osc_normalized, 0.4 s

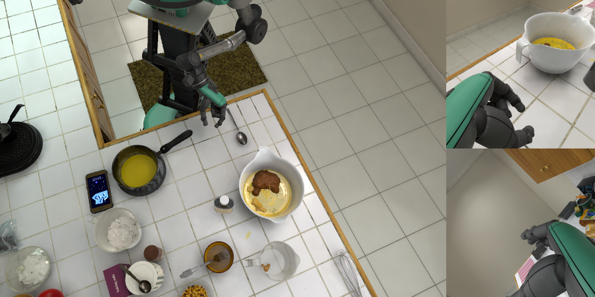R 365 95 670, 4 100 -6, 100 -4 3, 96, tips 15 -12 123, 21 106 124, 4 106 125, -13 107 122, -28 104 102. L 325 306 125, 59 8 -80, 24 -97 8, 12, tips 15 -28 124, 15 -66 125, 6 -43 74, -10 -40 66, -21 -39 59. Camera 752 505 1063, -35 -13 -93, -38 92 2

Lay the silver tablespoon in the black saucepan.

[0.000, 0.000, 0.000, 0.000, 0.000, 0.000, -1.00, 0.000, 0.000, 0.000, 0.000, 0.000, 0.000, 0.000, 0.000, 0.000, 0.000, 0.000, 0.000, 0.000, 0.000, 0.000, -0.198, 0.148, -0.138, 0.082, 0.001, 0.420, 0.68, 0.000, 0.000, 0.000, 0.000, 0.000, 0.000, 0.000, 0.000, 0.000, 0.000, 0.000, 0.000, 0.000, 0.000, 0.000]
